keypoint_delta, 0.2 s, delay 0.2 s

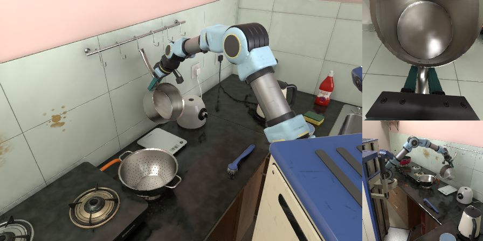R -146 529 1071, -49 79 37, -60 0 -80, 20. Camera 857, -1 56 83, 100 3 0

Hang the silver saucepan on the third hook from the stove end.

R485526513455461508480461540
